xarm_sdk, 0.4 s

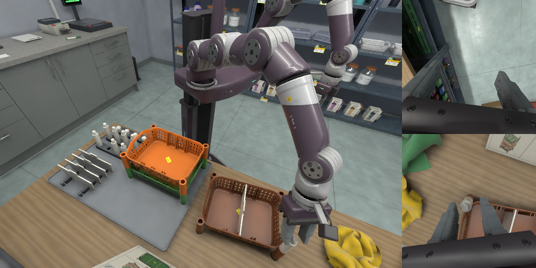R 627 -368 183, 25 -19 -95, -62 -79 0, 38. L 425 158 252, 0 0 -100, 0 100 0, 94. Base. Camera 567 -671 680, -52 51 -68, 67 74 5
right.set_servo_cartesian([627.1, -368.4, 182.9, -179.7, -18.7, -38.3])
right.set_gripper_position(345)
left.set_servo_cartesian([424.8, 158.2, 252.1, 179.9, -0.2, 180.0])
left.set_gripper_position(850)
base.move(0.0, 0.0, 0.0)

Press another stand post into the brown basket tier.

right.set_servo_cartesian([523.2, -396.3, 221.7, -179.9, -18.4, -52.1])
left.set_servo_cartesian([424.1, 158.4, 252.4, 179.9, -0.1, 180.0])
base.move(0.0, -0.1, 0.0)
